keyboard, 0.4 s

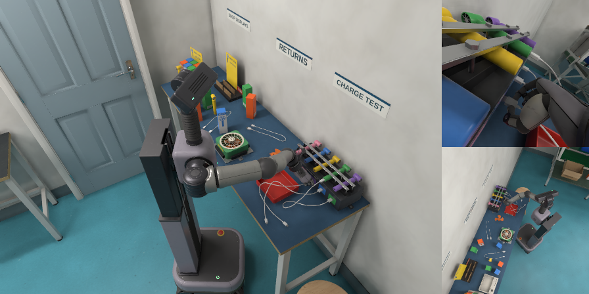R 346 1224 994, 35 92 18, 43 1 -90, 5, tips 15 26 91, 16 50 92, 5 38 53, -8 36 47. Base. Camera 1260, -6 69 73, 100 9 0

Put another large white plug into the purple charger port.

> d4 r1 w3 i2 e2 l3 x5
